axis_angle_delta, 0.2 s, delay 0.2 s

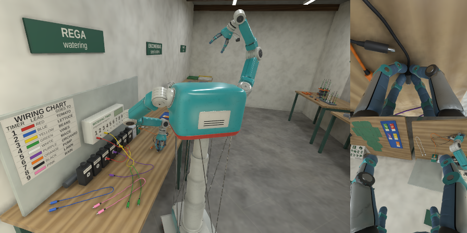R 286 -184 817, 57 28 -77, -26 95 15, 126, tips 0 -73 123, 72 0 123, 0 72 123, -72 0 123. L 263 231 14, -17 16 -97, 0 -99 -16, 13, tips 0 11 123, 13 0 123, 0 -15 124, -14 0 124. Base. Camera -937 465 777, 89 -26 -36, -26 -96 5

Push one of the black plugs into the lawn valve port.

right position: 0.1 0.1 0.0
left position: -0.1 0.2 -0.4; rotation: 0.71 0.67 0.23 0.4; gripper: 0.0; thumb: 0.0 -1.7 -1.0; index: -2.4 0.0 -1.6; middle: 0.0 2.7 -1.7; ring: 2.7 0.0 -1.8
base: 0.0 0.0 0.0
